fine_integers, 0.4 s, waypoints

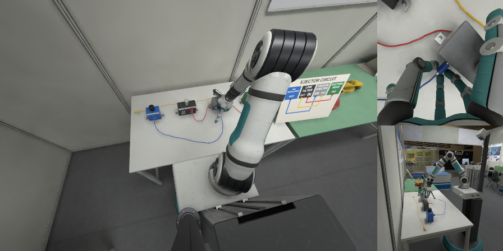R 524 -168 52, 24 13 -96, -19 -97 -18, 19, tips 0 -17 146, 110 -36 132, 10 14 146, -10 14 146, -111 -36 131. Base. Camera 8 171 776, 50 -11 -86, -21 -98 0
52390,-16830,5174,-29494,3135,-3344,1862,0,-1732,14630,10979,-3572,13153,968,1438,14619,-1002,1408,14596,-11055,-3582,13140,0,0,0

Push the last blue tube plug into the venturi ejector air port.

52455,-16994,4855,-29612,1468,-3292,2108,0,-1875,14696,11292,-3686,12900,1116,1568,14678,-1018,1505,14660,-11234,-3631,12980,-7,-2,0
